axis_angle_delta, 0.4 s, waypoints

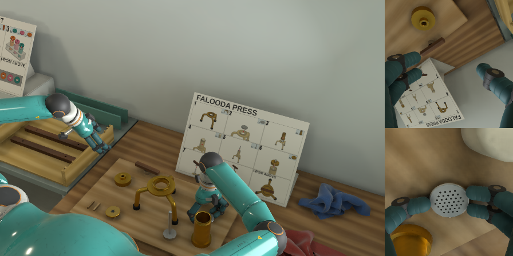R 514 -115 14, -1 0 -100, 81 -58 -1, 40, tips 0 -29 129, 12 27 131, -12 28 130. L 510 276 204, 54 -20 -81, 64 73 25, 70, tips 0 44 145, 12 -43 147, -12 -43 147. Base. Camera -485 -483 1160, 74 32 -59, 43 -90 4

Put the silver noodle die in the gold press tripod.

right position: 0.0 0.0 1.9; gripper: 2.4; thumb: 0.0 0.2 0.0; index: 0.0 -0.2 0.0; middle: 0.0 -0.2 -0.1
left position: 0.0 0.0 0.0; gripper: 7.0; thumb: 0.0 0.0 0.0; index: 0.0 0.0 -0.1; middle: 0.0 0.0 -0.1
base: 0.0 0.0 0.0
